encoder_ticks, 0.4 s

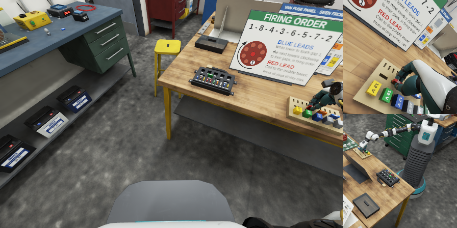R joints 26 60 73 46 -67 15, 483 -669 51, 0 0 -100, 87 -49 0, 4, tips 15 37 125, 23 57 126, 7 56 126, -10 41 57, -21 40 52. Torso joints 301. Base. Camera 101 -7 531, 59 0 -81, -1 -100 0
2345,2730,2883,2568,1282,2221,4,15,37,125,23,57,126,7,56,126,-10,41,57,-21,40,52,301,0,0,2048

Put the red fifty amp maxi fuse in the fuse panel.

2375,2745,2903,2573,1237,2226,0,16,51,120,22,51,124,6,49,122,-10,42,56,-21,41,51,301,0,0,2048
